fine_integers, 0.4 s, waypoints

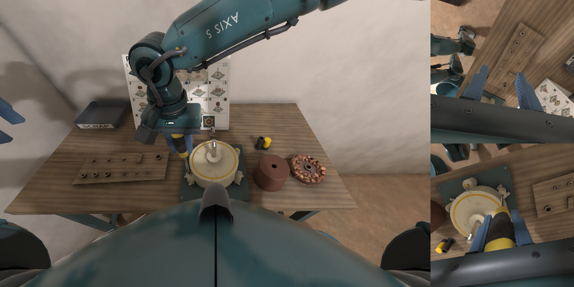R 346 85 190, 0 -1 -100, 2 100 -1, 29. L 310 389 296, 0 0 -100, 94 34 0, 44. Base. Head 0 50. Camera 106 0 493, 64 0 -77, 0 -100 0
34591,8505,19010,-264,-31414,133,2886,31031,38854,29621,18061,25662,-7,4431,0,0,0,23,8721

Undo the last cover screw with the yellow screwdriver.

34596,8558,18615,14418,-27833,125,37,31073,38875,29619,18062,25666,-12,4431,4,-5,0,23,8721
